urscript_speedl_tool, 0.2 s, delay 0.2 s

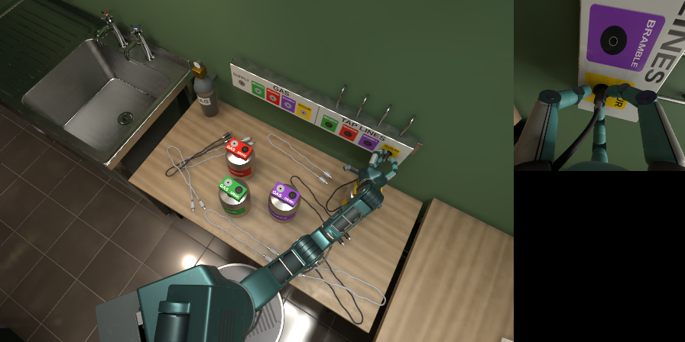R 447 1004 495, 61 15 78, 35 -93 -10, 28, tips 0 -23 152, 19 11 151, -19 11 151. Base. Camera 1293, -2 91 41, 100 2 0

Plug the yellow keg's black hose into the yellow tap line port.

speedl(in_tool([-0.001, 0.000, -0.057, 0.00, 0.00, 0.00]), a=5)
rq_move(181)
set_thumb([0.000, -0.006, 0.004])
set_index([-0.006, -0.001, -0.001])
set_middle([0.000, 0.000, 0.000])
set_base([0.000, 0.000, 0.00])
